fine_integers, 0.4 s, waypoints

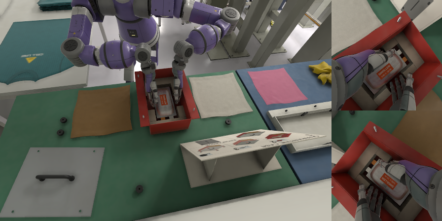R 418 223 91, -3 78 -63, 43 -56 -71, 34, tips 68 88 86, 32 131 109, 5 143 112, -21 132 109. L 418 225 96, 37 -73 -58, -12 -65 75, 34, tips 69 -88 87, 32 -131 109, 5 -142 113, -21 -133 109. Base. Camera 928 256 731, -54 -2 -84, -8 100 2
41785,22297,9149,-21991,-5197,-2043,3398,6819,8813,8610,3239,13111,10858,514,14310,11242,-2083,13238,10932,41756,22471,9608,22258,627,4866,3361,6865,-8783,8658,3177,-13059,10876,519,-14229,11330,-2123,-13280,10901,0,0,0

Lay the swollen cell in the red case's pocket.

41806,22319,14553,-21964,-5239,-2026,3320,6839,8794,8619,3250,13126,10845,525,14170,11354,-2077,13256,10919,41819,22577,15084,22219,601,4933,3297,6874,-8795,8693,3171,-13065,10871,568,-14042,11438,-2146,-13249,10944,13,0,-1
